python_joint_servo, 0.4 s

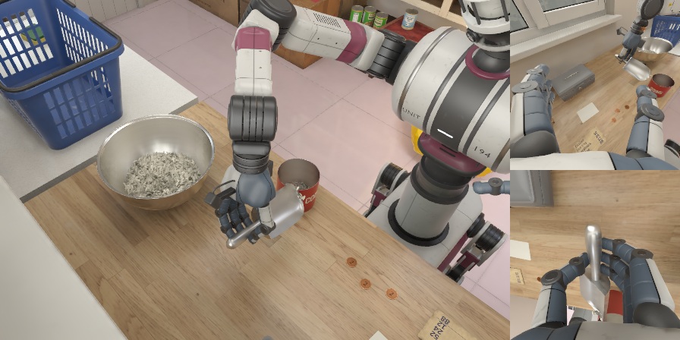R joints 133 28 70 78 114 74 -51, 688 -135 142, 22 17 -96, 12 -98 -15, 8, tips 0 -14 144, 23 15 146, 0 12 147, -23 11 145. L joints 149 82 86 138 90 45 -66, 501 194 329, 76 -58 -29, -64 -75 -18, 126, tips 0 76 145, 23 -74 147, 0 -74 147, -23 -74 147. Torso joints 142. Camera 981 172 800, -47 -46 -75, -71 70 1
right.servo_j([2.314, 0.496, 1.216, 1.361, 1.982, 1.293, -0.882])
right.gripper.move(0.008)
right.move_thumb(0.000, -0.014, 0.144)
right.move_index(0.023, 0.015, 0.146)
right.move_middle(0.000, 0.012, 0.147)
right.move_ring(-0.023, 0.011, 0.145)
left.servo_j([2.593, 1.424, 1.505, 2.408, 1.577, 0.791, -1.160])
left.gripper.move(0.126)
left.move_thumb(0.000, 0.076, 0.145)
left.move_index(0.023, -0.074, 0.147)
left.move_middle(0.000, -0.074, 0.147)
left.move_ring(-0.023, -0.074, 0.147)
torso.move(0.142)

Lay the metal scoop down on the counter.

right.servo_j([2.086, 0.510, 1.265, 1.201, 2.084, 1.153, -0.957])
right.gripper.move(0.000)
right.move_thumb(0.000, 0.010, 0.133)
right.move_index(0.023, 0.002, 0.140)
right.move_middle(0.000, -0.003, 0.140)
right.move_ring(-0.023, -0.004, 0.138)
left.servo_j([2.593, 1.426, 1.505, 2.408, 1.578, 0.790, -1.162])
